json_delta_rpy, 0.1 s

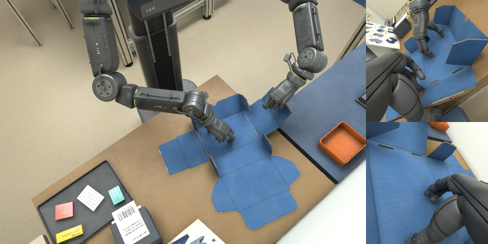R 539 -9 13, 1 1 -100, 78 62 1, 70, tips 12 -4 104, 20 80 105, 5 76 104, -8 34 54, -18 33 49. L 551 192 88, 1 -9 -100, -17 98 -9, 31, tips 13 -7 94, 13 -64 92, 6 -37 59, -8 -34 53, -19 -33 47. Base. Camera 893 -281 938, -45 17 -88, 45 89 -6

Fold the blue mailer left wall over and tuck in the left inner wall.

{"left": {"position": {"x": 0.2, "y": 0.7, "z": 1.5}, "grip": 0.42, "thumb": {"thumb_x": 0.2, "thumb_y": -2.6, "thumb_z": -2.4}}}
